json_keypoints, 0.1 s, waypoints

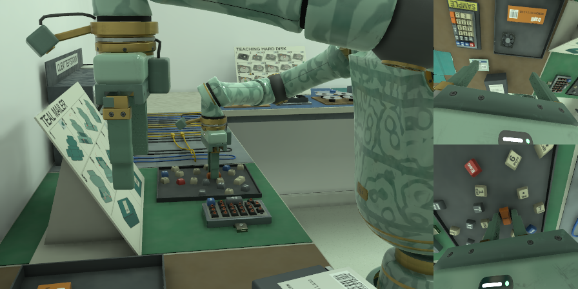R 468 -249 19, 1 0 -100, 18 -98 0, 25. L 575 385 257, 0 0 -100, 0 -100 0, 110. Base. Camera 495 866 408, -3 -96 -27, -100 3 0
{"right": {"points": [466.3, -249.2, 138.6, 463.6, -226.7, 18.6, 471.7, -271.0, 18.6]}, "left": {"points": [575.3, 384.7, 376.8, 575.2, 319.7, 256.8, 575.2, 449.7, 256.7]}, "base": [0.0, 0.0, 0.000]}

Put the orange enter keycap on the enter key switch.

{"right": {"points": [466.5, -248.9, 138.9, 464.5, -233.0, 18.8, 470.7, -265.4, 18.9]}, "left": {"points": [575.4, 385.3, 375.9, 575.3, 320.3, 255.9, 575.4, 450.3, 255.9]}, "base": [-0.4, -0.6, 0.001]}
